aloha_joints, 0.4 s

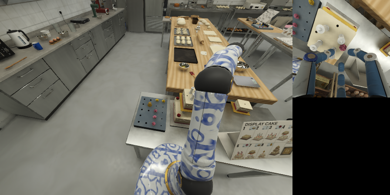R joints -11 35 -45 74 25 81 55, 558 -150 333, 1 0 -100, 4 -100 0, 40, tips 0 -28 147, 24 14 147, -24 14 146. Torso joints 580. Base. Camera 16 165 801, 64 12 -76, 18 -98 0
[-0.184, 0.608, -0.787, 1.285, 0.430, 1.409, 0.959, 0.28, 0.000, -0.028, 0.147, 0.024, 0.014, 0.147, -0.024, 0.014, 0.146, 0.580, 0.000, 0.000, 0.000]

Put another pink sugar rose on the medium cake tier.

[-0.377, 0.510, -0.793, 1.371, 0.362, 1.408, 1.108, 0.28, 0.000, -0.029, 0.147, 0.024, 0.014, 0.147, -0.025, 0.014, 0.146, 0.580, 0.000, 0.000, 0.000]
